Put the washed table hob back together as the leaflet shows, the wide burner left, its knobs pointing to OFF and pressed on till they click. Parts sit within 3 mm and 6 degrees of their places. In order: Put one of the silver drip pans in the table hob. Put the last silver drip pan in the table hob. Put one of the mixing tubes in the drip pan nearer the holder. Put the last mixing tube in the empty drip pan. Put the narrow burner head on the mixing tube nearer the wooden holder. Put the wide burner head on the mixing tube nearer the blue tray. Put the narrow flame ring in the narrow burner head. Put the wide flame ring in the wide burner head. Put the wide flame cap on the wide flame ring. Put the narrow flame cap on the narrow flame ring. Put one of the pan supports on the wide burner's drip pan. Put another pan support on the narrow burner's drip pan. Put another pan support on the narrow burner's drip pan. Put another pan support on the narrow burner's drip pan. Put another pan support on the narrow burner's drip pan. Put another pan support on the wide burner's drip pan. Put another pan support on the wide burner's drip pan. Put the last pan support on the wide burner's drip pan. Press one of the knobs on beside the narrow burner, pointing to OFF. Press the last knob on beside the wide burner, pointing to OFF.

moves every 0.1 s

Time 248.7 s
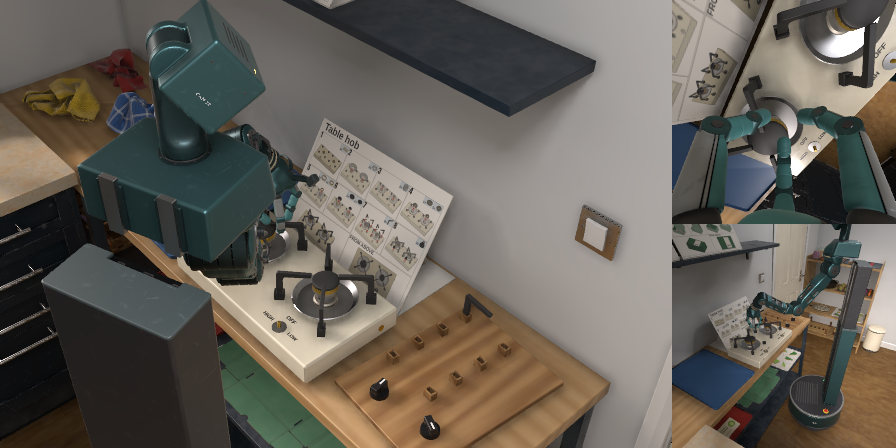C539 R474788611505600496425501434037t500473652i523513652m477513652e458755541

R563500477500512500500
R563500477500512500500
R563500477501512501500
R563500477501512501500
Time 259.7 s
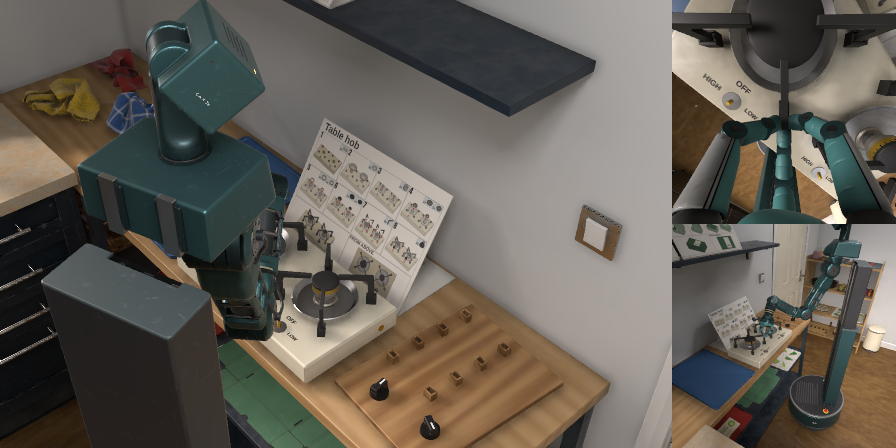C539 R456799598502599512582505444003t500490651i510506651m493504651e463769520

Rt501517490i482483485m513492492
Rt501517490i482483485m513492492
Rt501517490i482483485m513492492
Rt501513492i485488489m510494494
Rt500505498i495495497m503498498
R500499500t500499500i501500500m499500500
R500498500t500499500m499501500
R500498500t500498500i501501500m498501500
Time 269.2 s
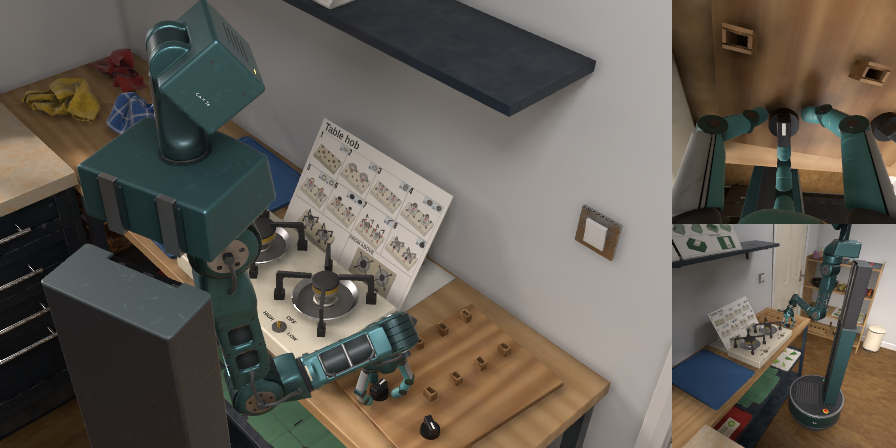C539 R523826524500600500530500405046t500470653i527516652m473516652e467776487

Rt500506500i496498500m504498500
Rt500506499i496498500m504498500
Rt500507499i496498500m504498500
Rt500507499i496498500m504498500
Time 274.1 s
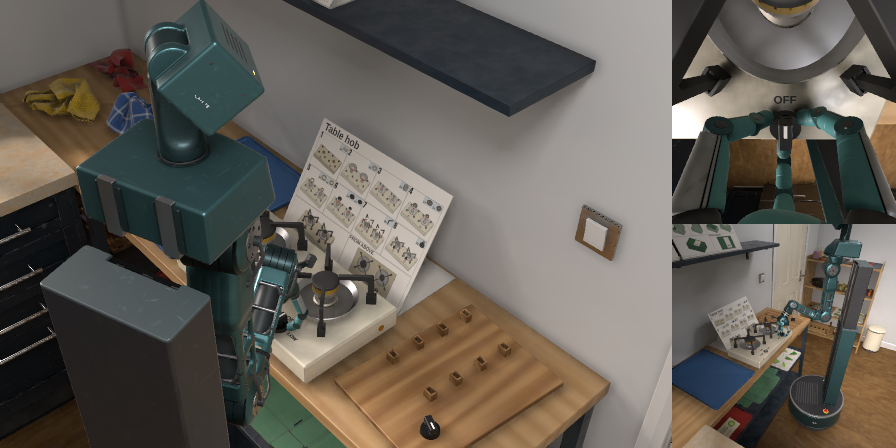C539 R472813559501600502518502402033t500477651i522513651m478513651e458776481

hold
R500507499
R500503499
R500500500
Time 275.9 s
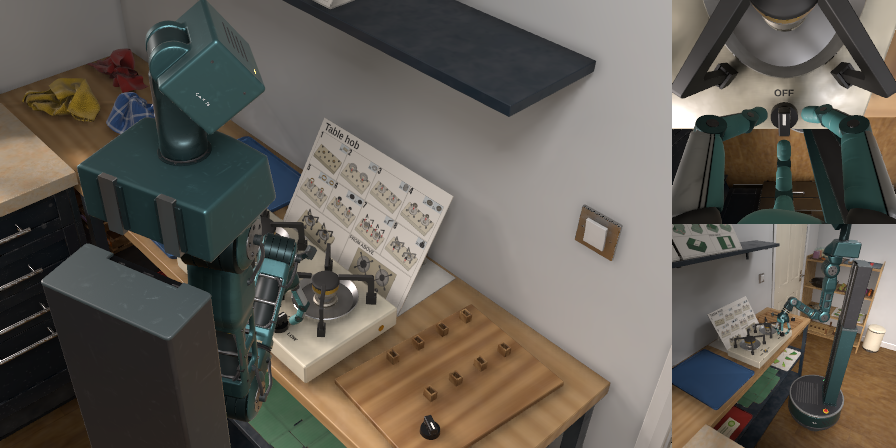C539 R472806558501600501518501402052t500466652i530517652m471517652e459777483

R508469485499504500500m493504500
R515476473500507500500i503502500
R522486463500511501500
R529494458499515500500
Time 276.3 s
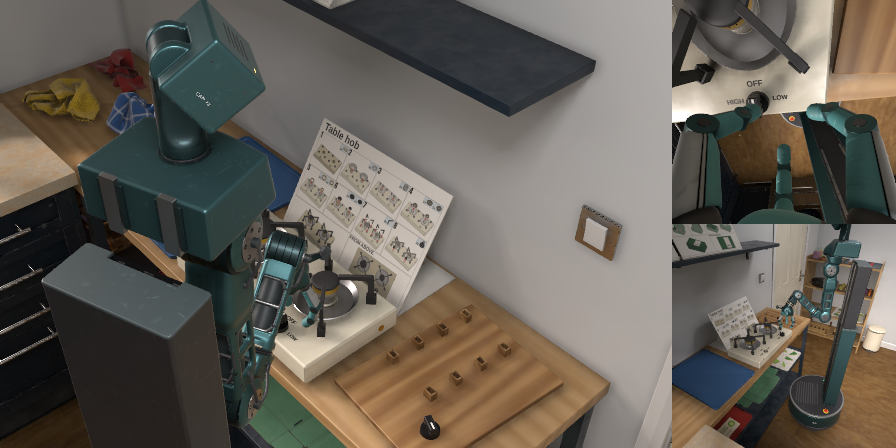C539 R480797546500600501505501400062t500461652i534520652m466520652e457777480

R533498459499518500500
R537500463499520500500
R540501467499522500500
R542501470499522499500
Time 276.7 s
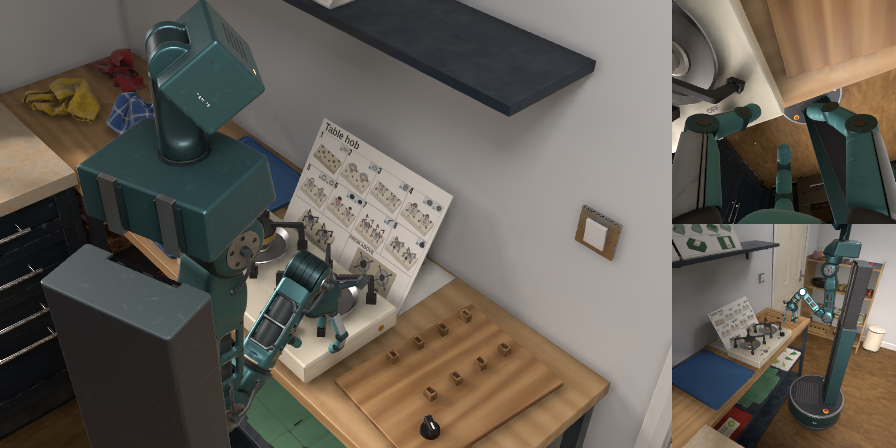C539 R495797531499600501476501403063t500461652i534520652m466520652e451776477

R544501471499522499500
R547501470499521499500
R550501469499521499500
R552502469499520499500
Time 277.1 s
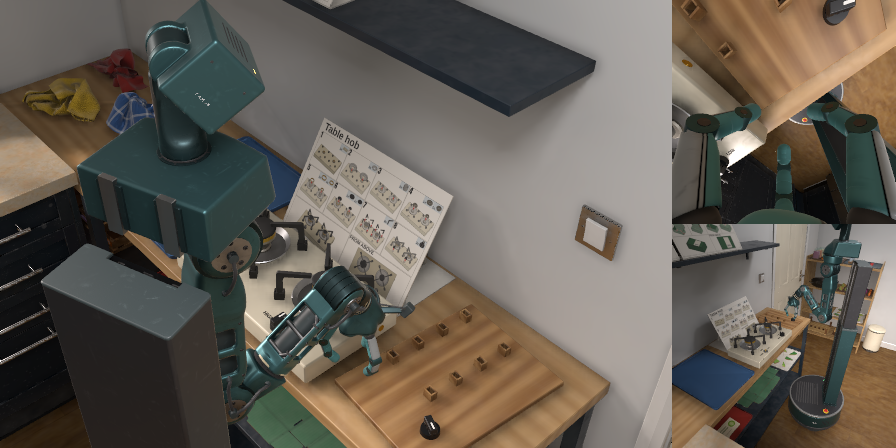C539 R514797519500600501448501414063t500461652i534520652m466520652e454776482

R554504470499519499500
R555509469499517500500
R555514469499515499500
R549523472499512499500
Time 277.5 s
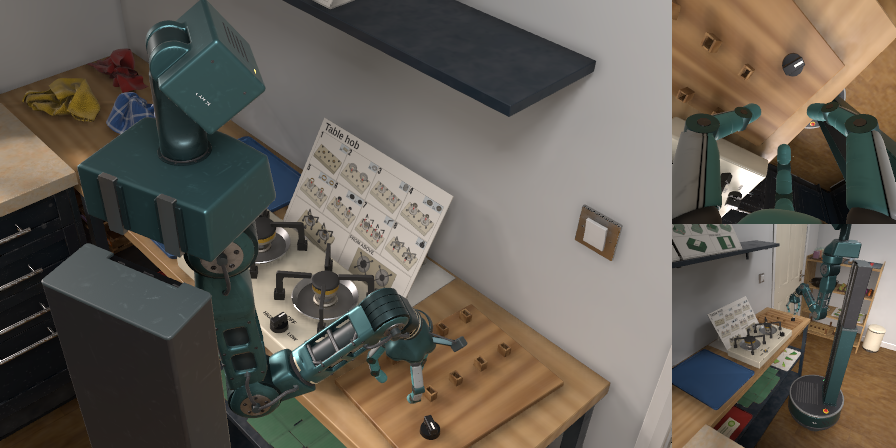C539 R536801507499600501430500429063t500461652i534520652m466520652e466776486

R540530477499509499500
R527534485499505499500
R516533492500503499500
R507528497500501499500
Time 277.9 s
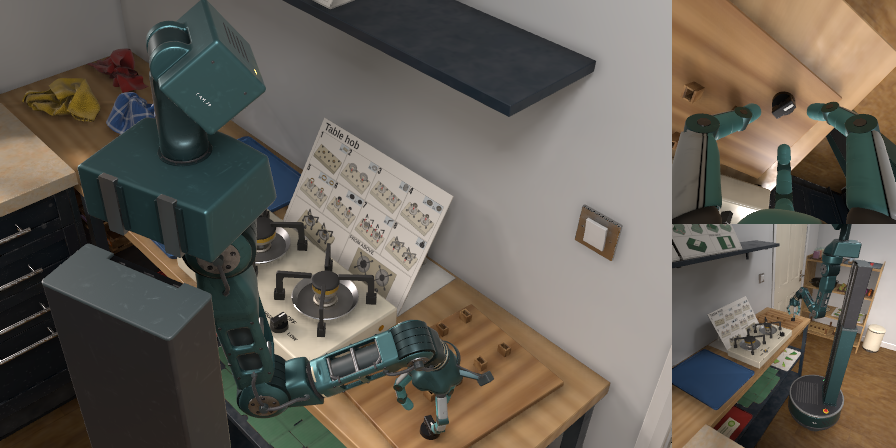C539 R546814501499600501425500434063t500461652i534520652m466520652e471776485

R502520498
R501511499
hold
hold
hold
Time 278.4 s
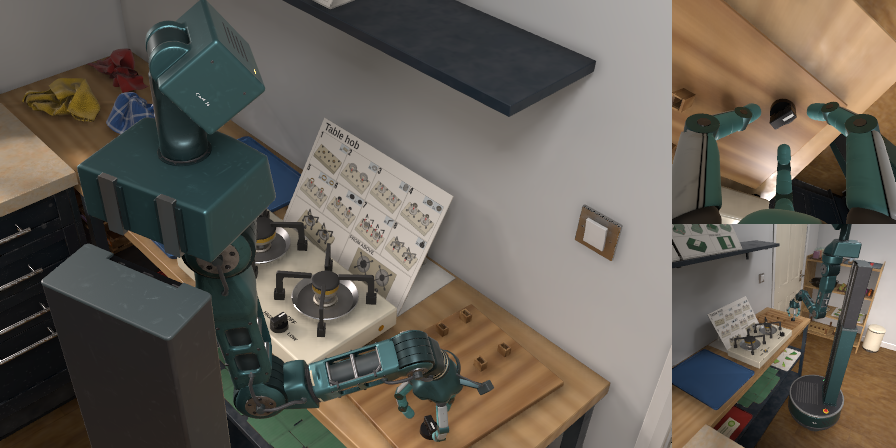C539 R547818501500600500425500434063t500461652i534520652m466520652e470776485

hold
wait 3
R500504501500502500500t500504500i496497500m504498500
R500509501500503500500
R500514501t500504500m504498500
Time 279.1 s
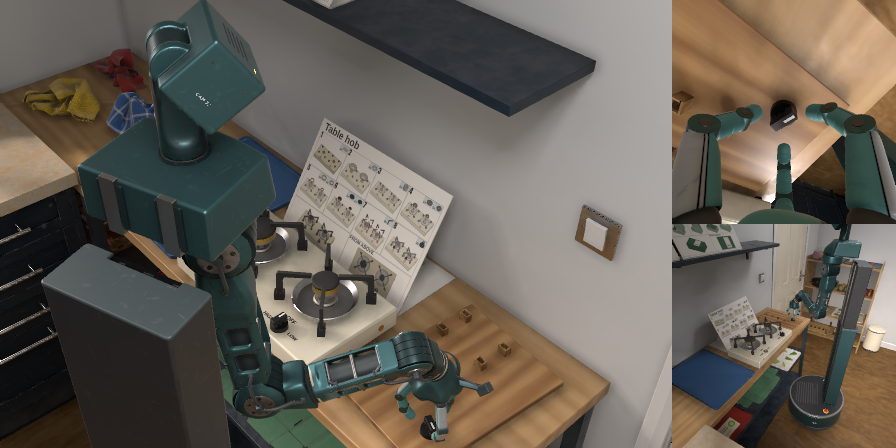C539 R547819501500600500424500435059t500462652i533519652m467519652e469776485

R500516500500501500500t500504500i496498500m504498500
R500514500t500504500i496498500m504498500
R500510500t500504500i496498500m504498500
R500505500t500504500i496498500m504498500
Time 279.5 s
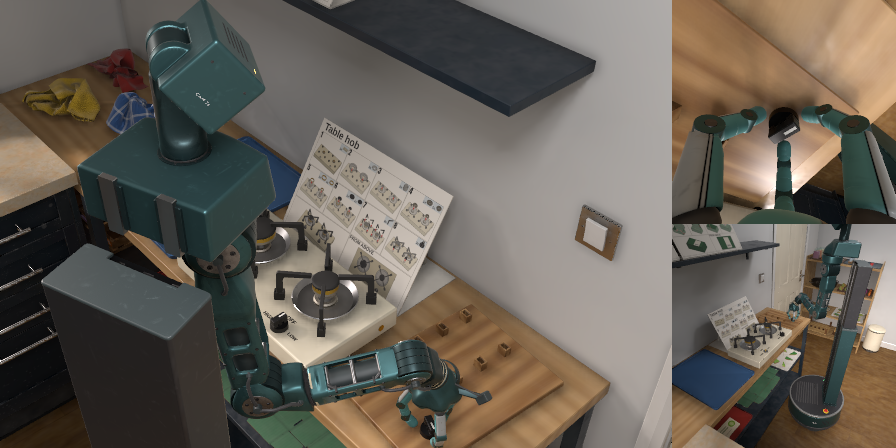C539 R547825501500600500423500436049t500467652i528516652m472516652e468776485

Rt500504500i496498500m504498500
Rt500504500i496498500m504498500
Rt500504500i496497500m504498500
Rt500504500i495497500m504498500
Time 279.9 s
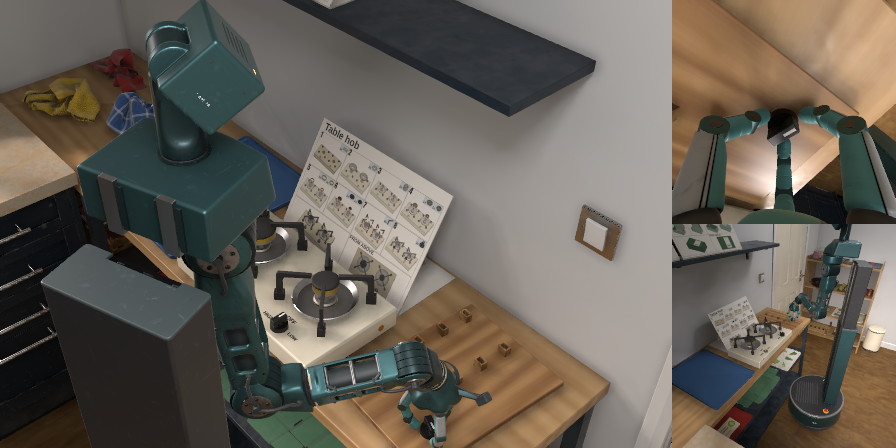C539 R547826501500600500423500436040t500473652i526515653m476514652e468776485

Rt500504500m504498500
Rt500504500i494497499m504498500
Rt500499500m499500500
Rt500499500i494497499
Rt500504499i494496498m505497498
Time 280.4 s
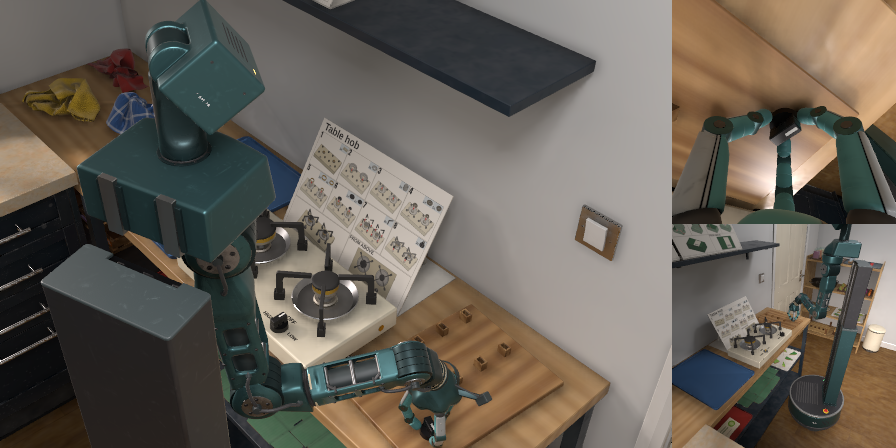C539 R547826501500600500423500436036t500474653i523513653m478513653e468776485

Rt500509497i489494495m511493495
Rt500513495i485491493m516491493
hold
R499499501t500511496
R498490501
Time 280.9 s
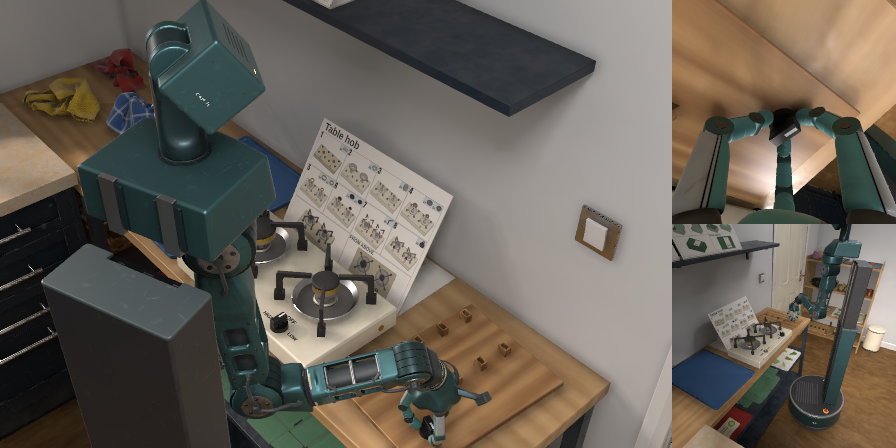C539 R546825501500600500423500436032t500476652i522512652m479512652e468776485

R497478502500499500500
R489466507500495500500
R479461514500491500500
R466464522500487500500
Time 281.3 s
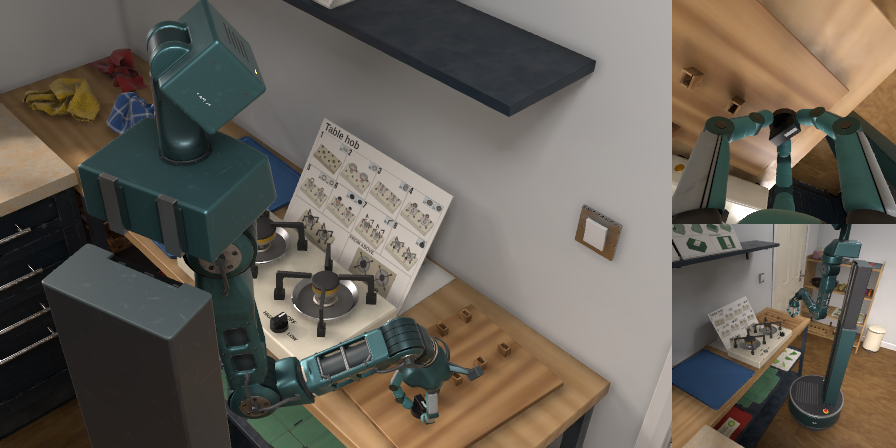C539 R540811505500600500429500430032t500476652i522512652m479512652e467776485

R457470528500483500500
R450479532500479501500
R448485533500476501500
R448491533500473501500
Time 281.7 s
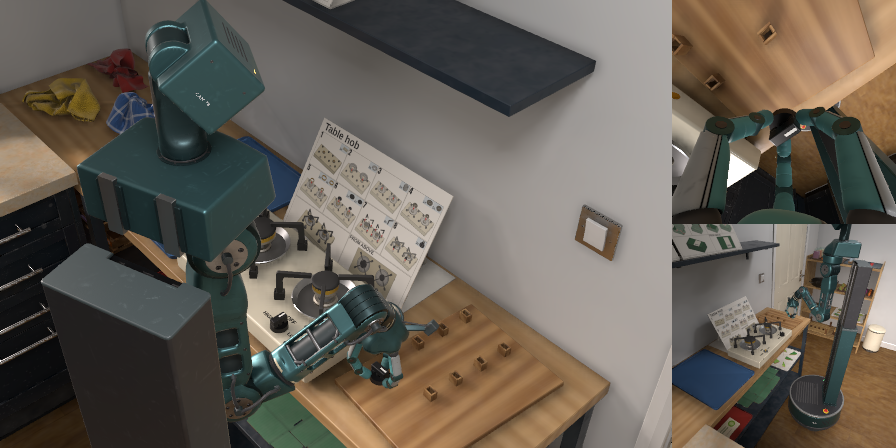C539 R523804516501600500450500414032t500476652i522512652m479512652e458777484

R449495533500471501500
R450498532500470501500
R451499531501470501500
R452500530501469501500
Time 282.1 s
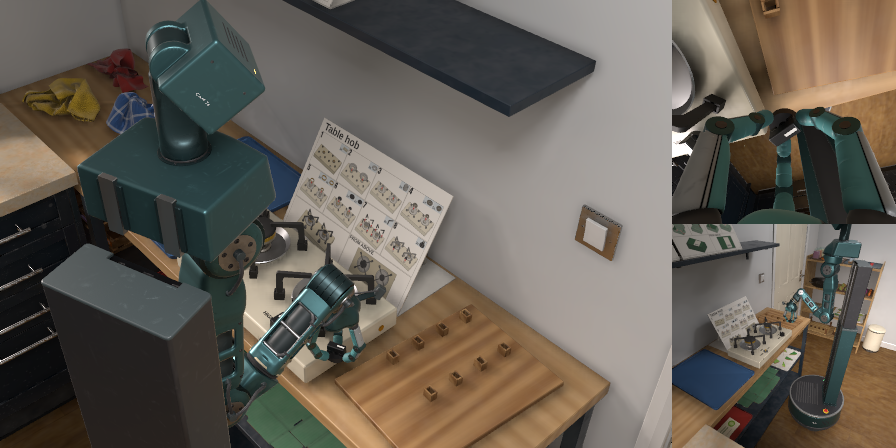C539 R500802531501600500494500400032t500476652i522512652m479512652e452776479

R453500531501469501500
R455500531500470501500
R456500531500470501500
R456500531501471501500
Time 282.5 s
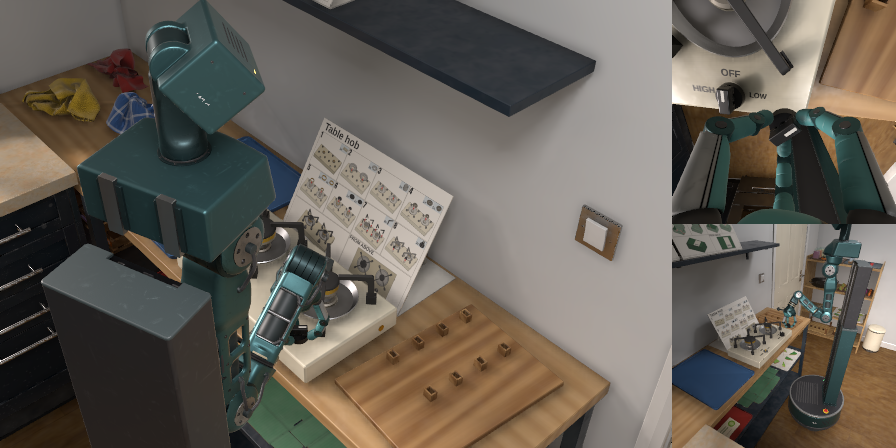C539 R481802543501600499537499407032t500476652i522512652m479512652e455776478

R456501533501472501500
R456501534500473501500
R456500536500474501500
R455500539501476502500m514493494
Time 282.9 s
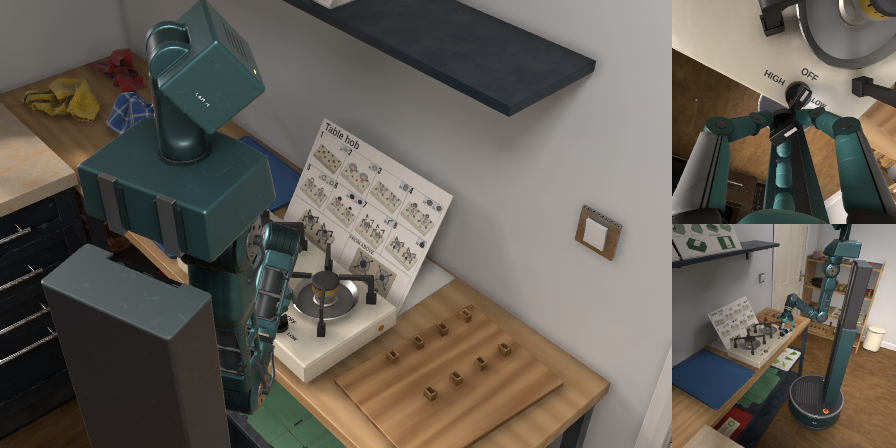C539 R463802557501600499568499427032t500476652i522512652m479512652e460777487

R455500543501477502500
R456500546501480501500m515493494
R459500549500483501500m515493494
R465500552500486501500m515493494
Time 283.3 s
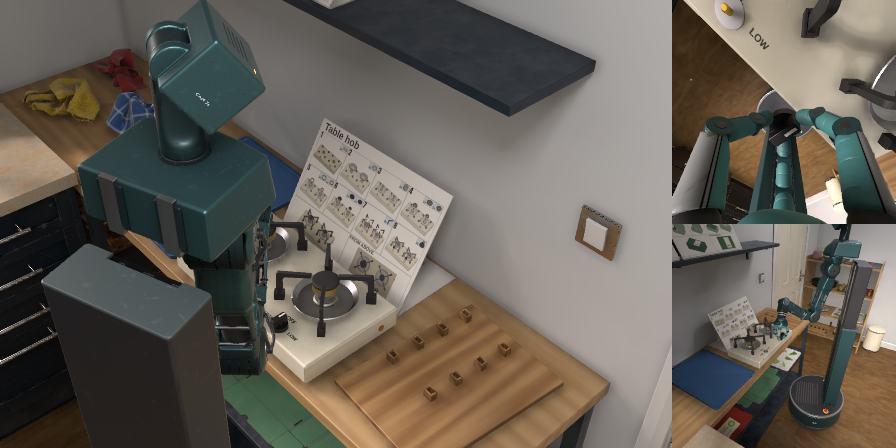C539 R447802573501600499584499446032t500476652i522512652m479512652e460774505

R471500554501490501500m515493494
R477500552501493501500m515493494
R482501548501495501500m515493494
R486503540501496501500m515493494
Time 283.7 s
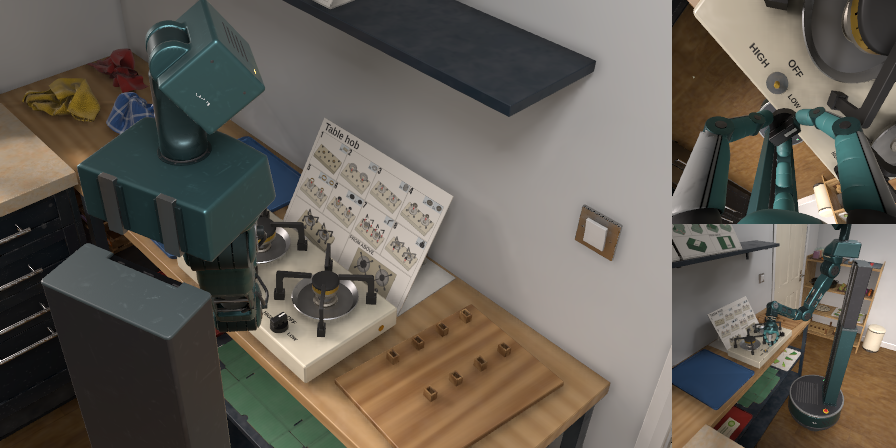C539 R436803595500600499590499457032t500476652i522512652m479512652e457767524

R489505531501497500500m515493493
R493507521m515493493
R496509512m515493493
R499507505m515493493
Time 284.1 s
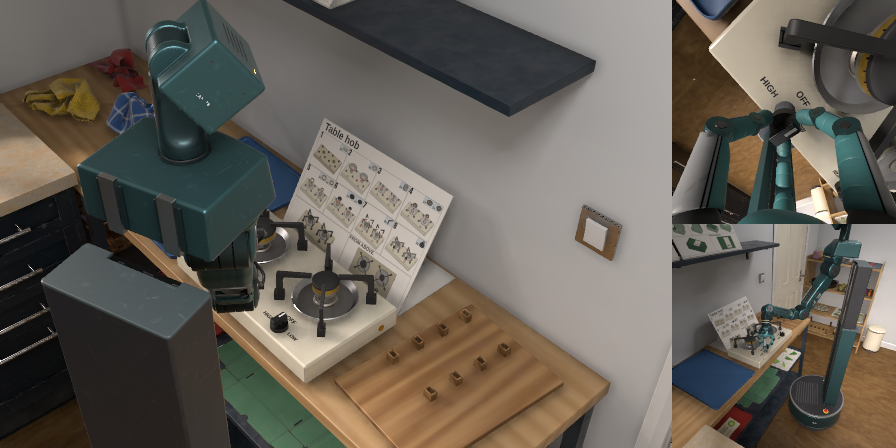C539 R433806603501600499591499458032t500476652i522512652m479512652e455762532

Rm515493493
Rm515493493
Rm515494493
Rm515494493
Rm515494493
Rm515494493
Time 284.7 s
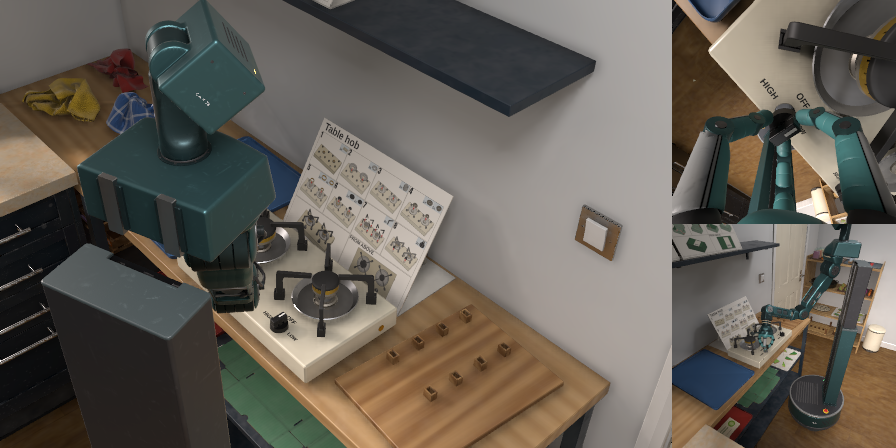C539 R434806603500600500591500458032t500476652i522512652m479512652e455762532

R500503500500502500500m515494493
R501506500500504500500m515494493
R501510500m515494493
R500512500i487493494m515494493
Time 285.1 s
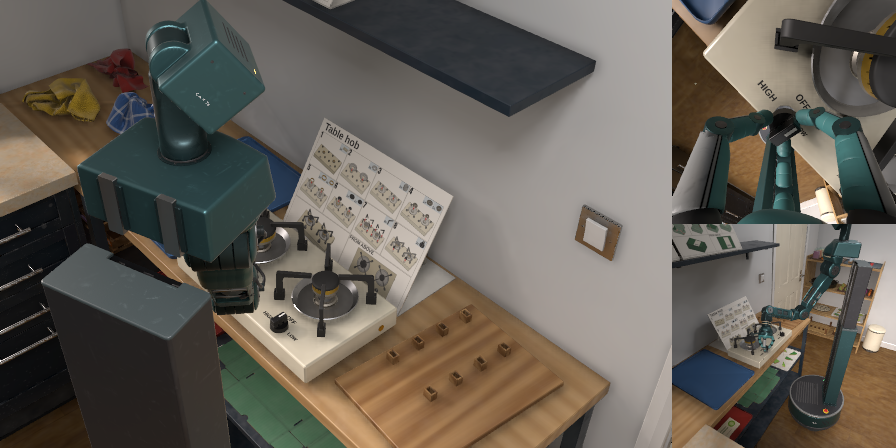C539 R434808603500600500589500455032t500476652i522512652m479512652e455763531

R500511499i487493494m515494493
R500508500i487493494m515494493
R500507500m515494493
R500507500m515494493
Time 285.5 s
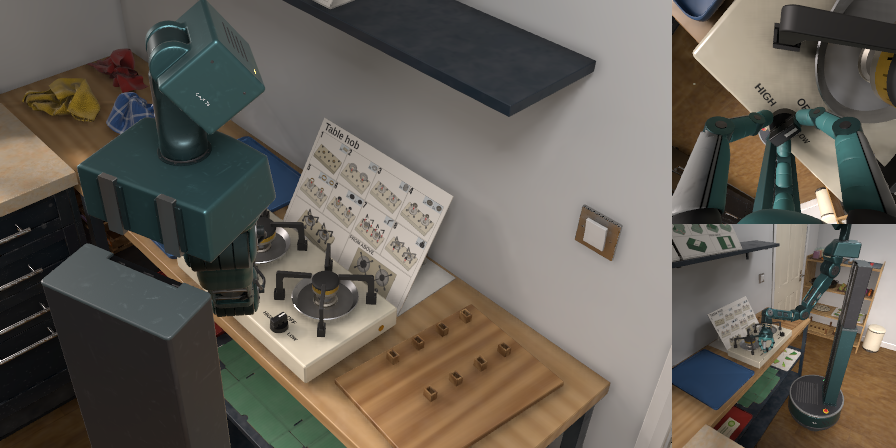C539 R434812603500600500589500455032t500477652i522512652m479512652e455763530

R500509500m515494493
R500511500m515494494
R500512500i487493495m515494494
R500512500m515494494
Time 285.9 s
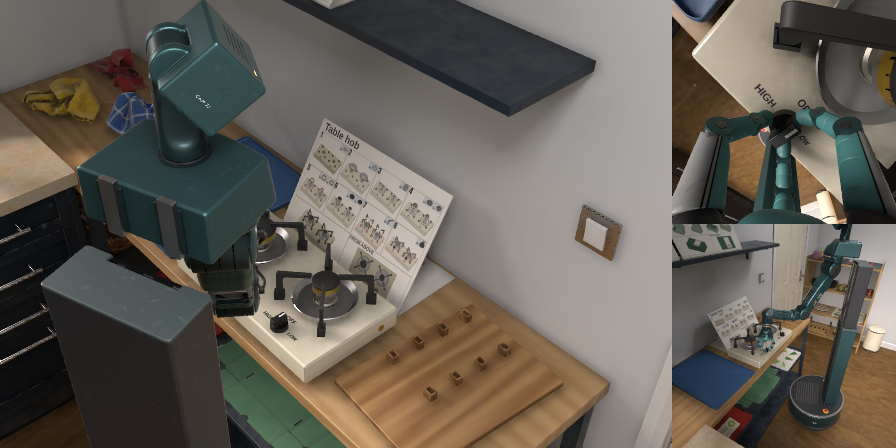C539 R434813603500600501589500455032t500477652i522512652m479512651e455763530

Ri486492494
hold
R500507500
R500503500
R500499500
R500496500
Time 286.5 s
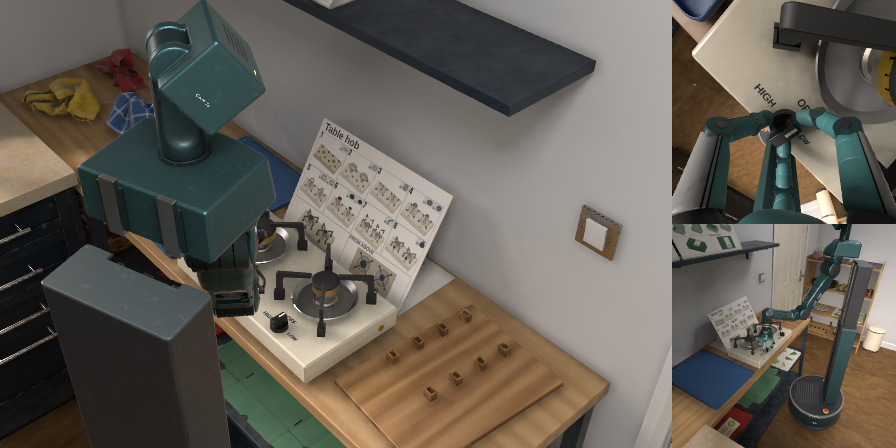C539 R434812603500600500589500455032t500477652i522512652m479512651e455763530

R500496500
R500496500
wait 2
R500498500t500508497i489494496m511494496
R500499500t500503499i496498499m504498499
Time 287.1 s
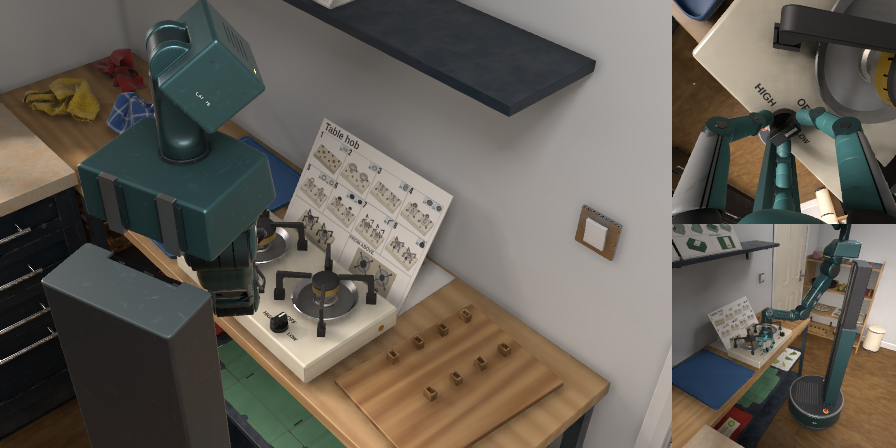C539 R434812603500600500589500455032t500477652i522513652m479512652e455763530

Rt500499500i501500500m500500499
Rt500498500i501501500m499500500
R500498500i502501499m499501499
R500496500t500498500m498501500
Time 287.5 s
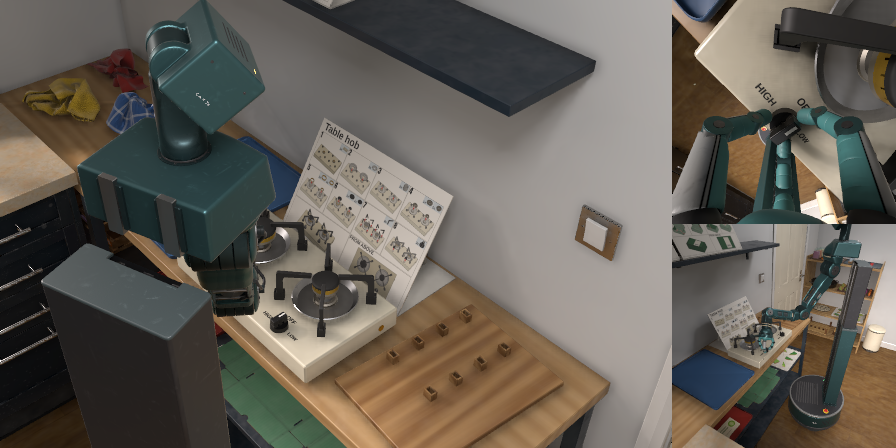C539 R434811603500600500589500455036t500474652i524514652m477513652e455763530

R500488500t500494500i505503500m495503500
R499478498t500488500i509505500m490506500
R495463494500499500500t500484500i514508500m486508500
R490453489500497500500t500483500i515509500m485509500
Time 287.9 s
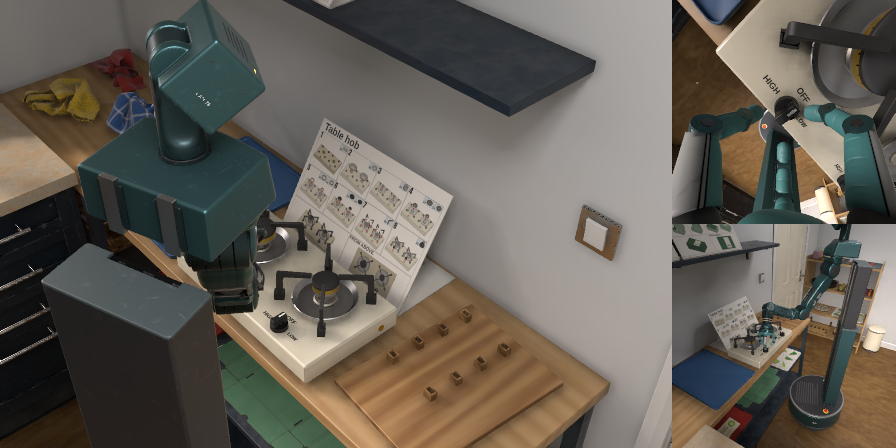C539 R432800602500600501590500456061t500461653i534519652m467519652e455763531

R484451483500495500500i511506500
R479456479499494500500
R479464479499494500500
R481473481499494500500t500499500
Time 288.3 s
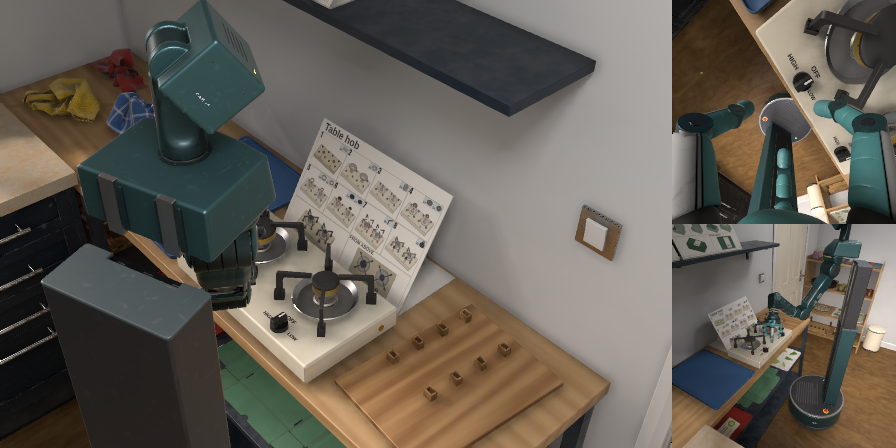C539 R425783594500600501593500463079t500452652i541524652m459524652e451761533

R486485486499495500500
R490494491499497500500
R495499495
hold
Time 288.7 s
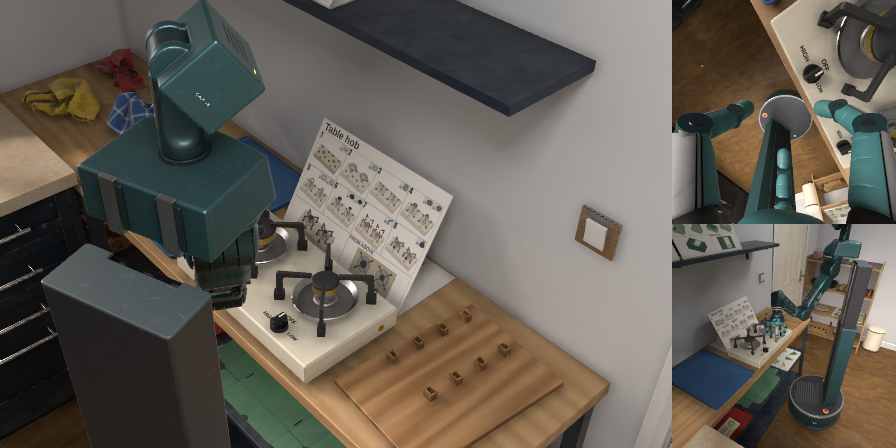C539 R421780590500600500594500467080t500452652i542524652m458524652e449761533

hold
hold
hold
hold
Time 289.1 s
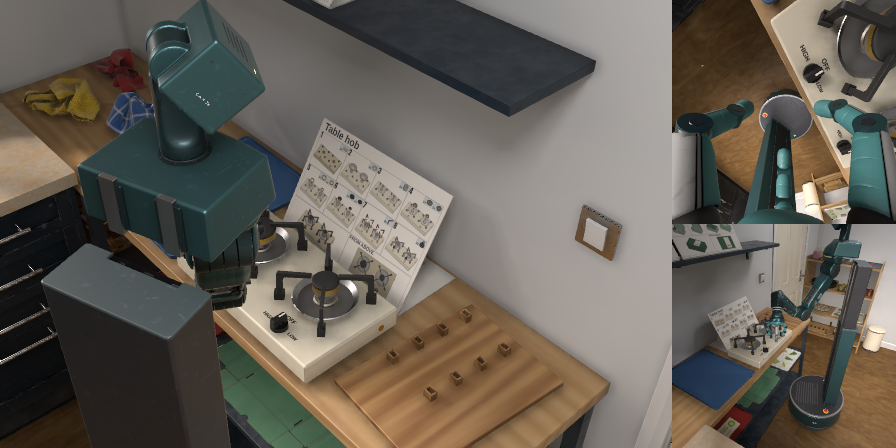C539 R421780590500600500594500467080t500452652i542524652m458524652e449761533

hold
hold
hold
hold
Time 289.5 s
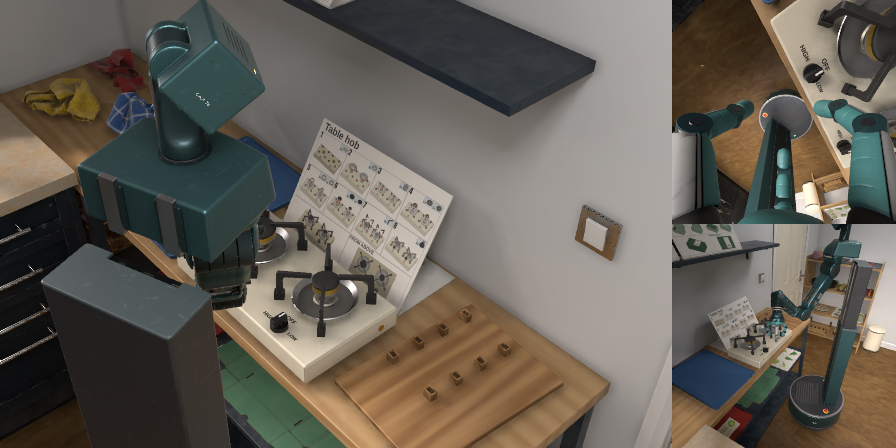C539 R421780590500600500594500467080t500452652i542524652m458524652e449761533

done
